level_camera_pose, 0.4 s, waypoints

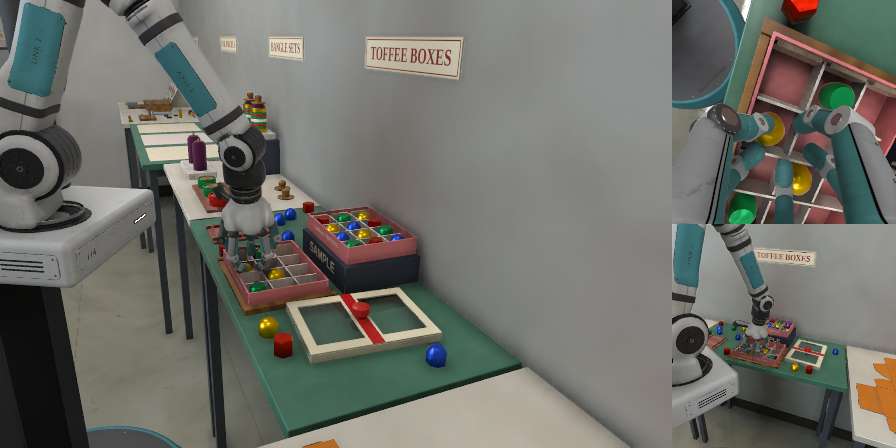R -166 427 940, -1 97 23, 99 5 -16, 39, tips 0 -27 146, 26 -8 146, 16 22 147, -16 23 146, -26 -8 146. Base. Camera 473, 1 34 94, 100 -3 0
R459607485499597523599505484039t500500500i500500500m500500500r500500500l500500500 B500500500

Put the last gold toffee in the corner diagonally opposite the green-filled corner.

R459606486499597523599505484039
